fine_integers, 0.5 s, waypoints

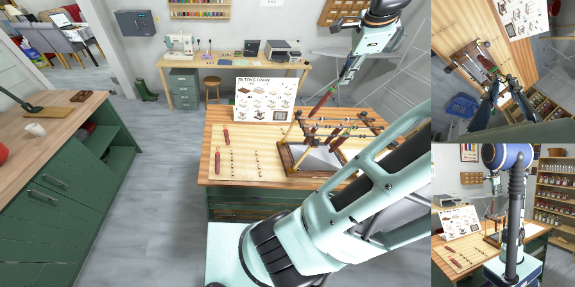R 529 -309 484, 31 -33 -89, 90 -21 39, 23. Base. Camera -3 137 718, 65 2 -76, 3 -100 0
52853,-30858,48370,21385,16091,664,2317,0,0,0

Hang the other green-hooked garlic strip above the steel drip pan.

51021,-31541,32733,19511,16479,-1335,1405,-4,-15,0
